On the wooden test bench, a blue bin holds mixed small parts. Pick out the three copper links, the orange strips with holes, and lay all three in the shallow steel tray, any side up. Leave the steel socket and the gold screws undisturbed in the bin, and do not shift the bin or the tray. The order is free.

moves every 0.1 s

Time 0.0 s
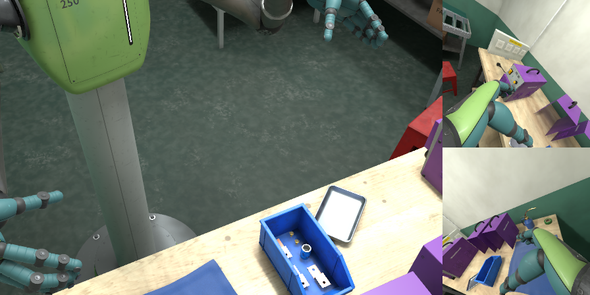C545 R449622336582542538540504409096t515488623i521606624m504606625r487607622l472604602e387674383 L564620448514538409403486480096t515512623i521394624m504394625r487393622l472396602e531664543

hold
Lm500502500
Li498500500m500519499r500511501l500502501
Li496500500m500544485r500542494l502524507
Li495500500m501555462r502563467l506554496
Lm502540457r503550448l507560468
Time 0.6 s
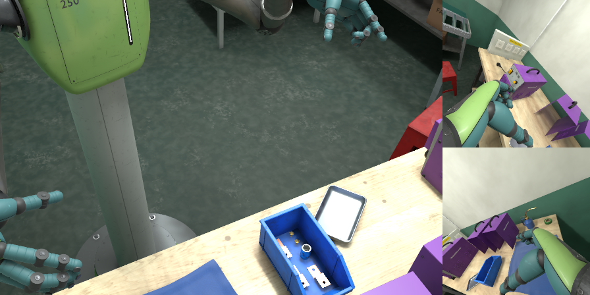C545 R449622336582542538541504409096t515488623i521606624m504606625r487607622l472604602e387674383 L564620448514538409403486480076t515512623i517395624m505448599r488451602l476439605e531664543

Li498500500m502517470l505537455
Ll501510465
Lm500501494l500500486
Li500501500m500500495r500499495l500499494
L503501496501501499500t500494501i500506501
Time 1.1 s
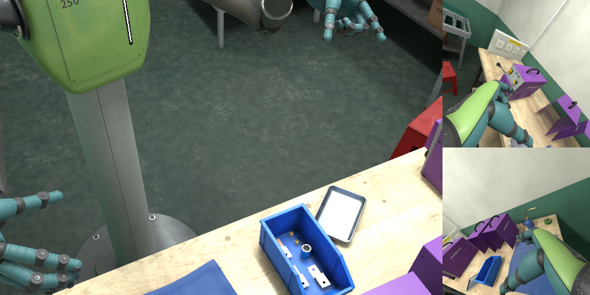C545 R449622336582542538541504409096t515488623i521606624m504606625r487607622l472604602e387674383 L564620448513538409403486480071t515512623i515396624m506457575r490460568l478461561e531664543

L508502490502503497500t500489501i500511501
L506504486503505494500t500488501i500514498
L498507485504506492500t500489499i500514492
L491509483506508490500t500489493i500514485
L489510481507509488500t500487485i500511486
